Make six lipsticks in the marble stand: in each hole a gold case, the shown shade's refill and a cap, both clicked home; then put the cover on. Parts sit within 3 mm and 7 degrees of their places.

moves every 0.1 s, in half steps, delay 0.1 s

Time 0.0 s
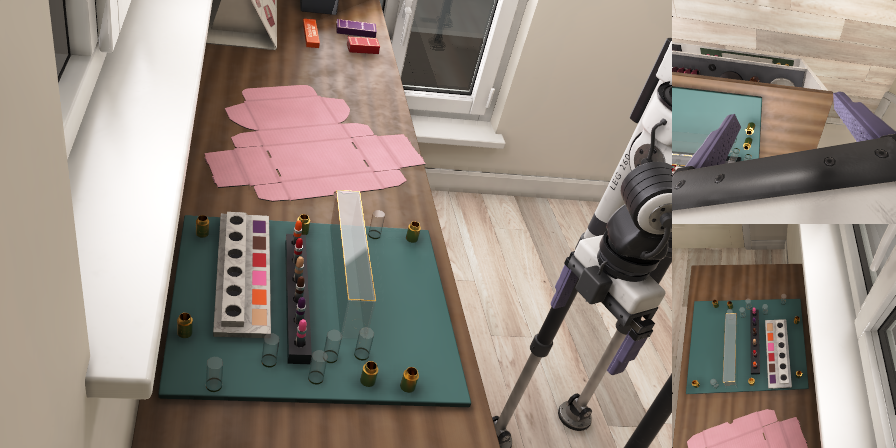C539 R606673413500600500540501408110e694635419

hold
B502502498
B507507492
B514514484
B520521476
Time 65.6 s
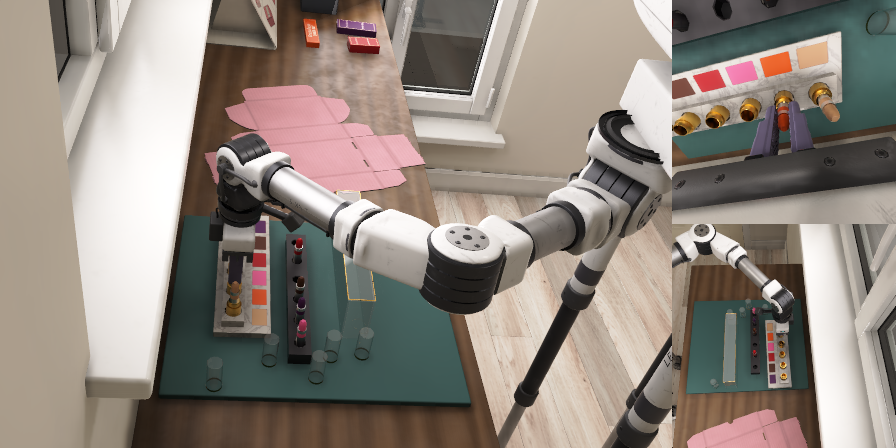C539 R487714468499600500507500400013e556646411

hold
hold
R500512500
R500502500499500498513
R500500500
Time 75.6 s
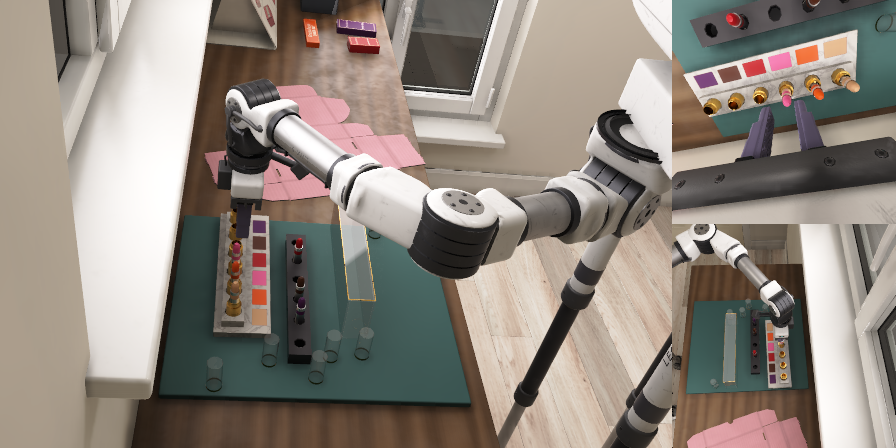C539 R489698481499600500507500400026e553638417

R582498538
R588512542500502500500
R576528534
R555540525
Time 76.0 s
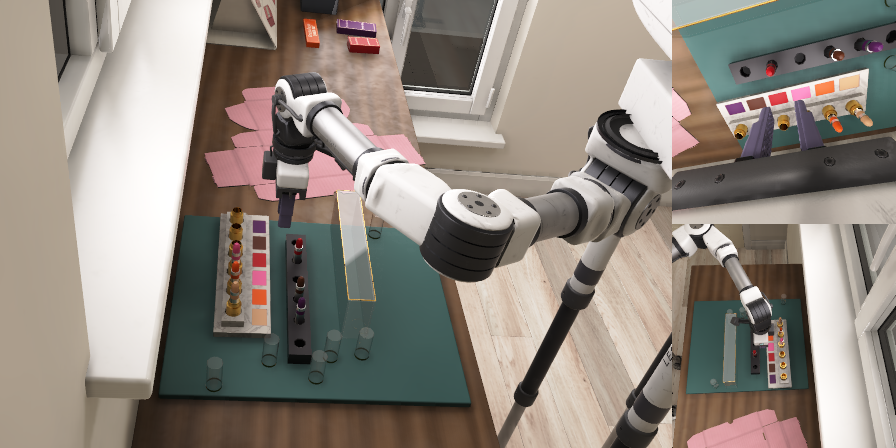C539 R506698489498600499506500400026e556635414

R530540516501500497500
R511532506
R503518501
hold
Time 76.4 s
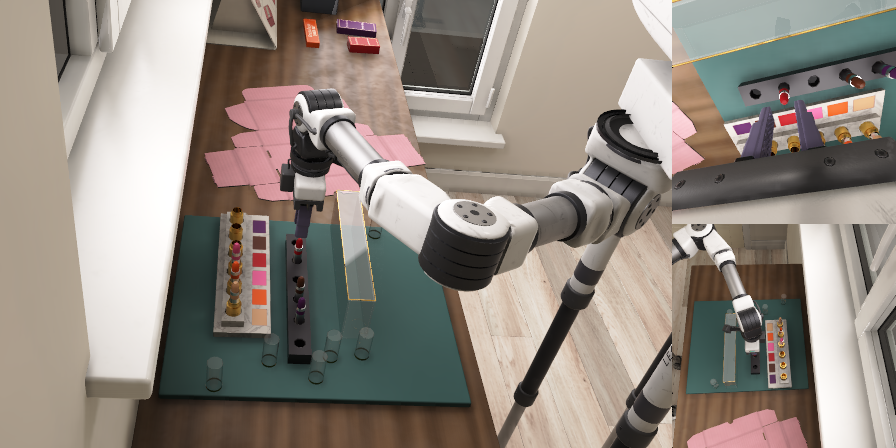C539 R512705491499600500506500400026e556638413

hold
hold
R500514500
R499528498
R500540500
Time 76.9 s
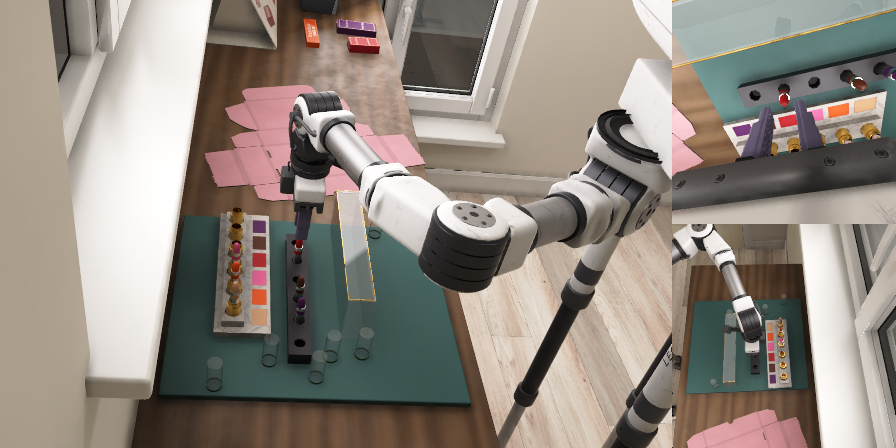C539 R512707491499600500506500400026e556639413

R500544500
R502542499
R499532498
R500520500
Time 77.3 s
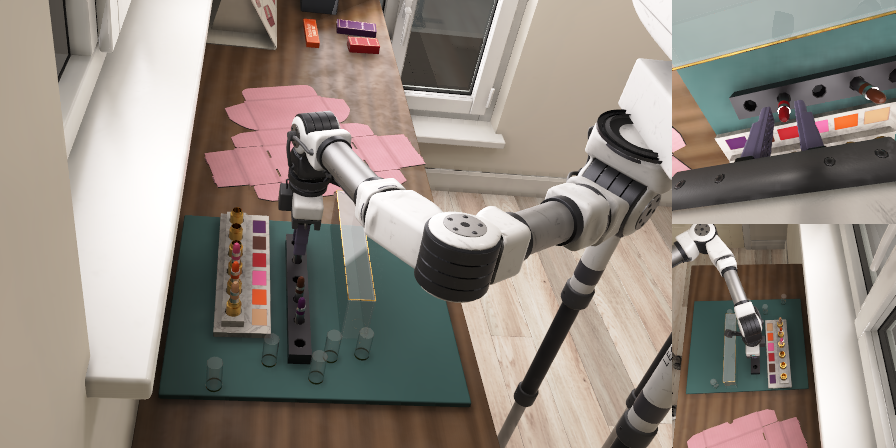C539 R512716491499600500506500400026e555643413

R500510500
R500504500
hold
R500500500500500500474
